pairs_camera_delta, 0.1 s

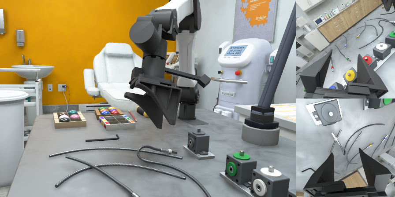R 41 55 582, -10 96 -26, 32 -21 -92, 75. L 224 82 286, -98 13 12, 18 49 85, 75. Camera 230, 3 -99 -16

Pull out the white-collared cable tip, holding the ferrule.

R: position x=+3 y=-25 z=+4 rotation rx=-0.2 ry=+0.0 rz=+0.1
